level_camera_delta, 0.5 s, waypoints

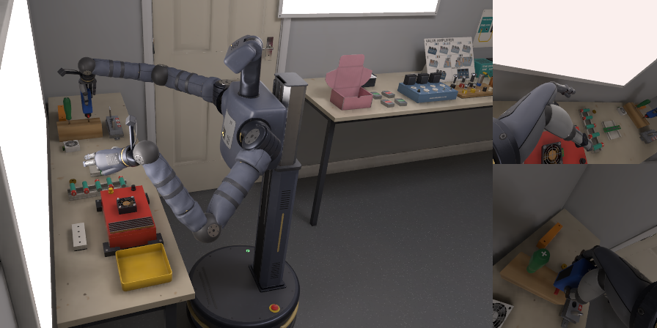R -665 864 1950, 1 100 0, -38 0 92, 49, tips 15 20 124, 21 82 126, 4 86 125, -12 87 122, -27 88 109. L -395 762 1289, -28 50 82, 92 -10 38, 96, tips 15 12 123, 24 -105 124, 6 -106 125, -10 -40 66, -21 -39 59. Camera 1041, 4 51 86, 100 -7 0

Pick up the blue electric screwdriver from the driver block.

R500512500500500500513t499488501i500504500m500500500r500500500l500500500 L500500500t500500500i499500500m500500500r500500500l500500501
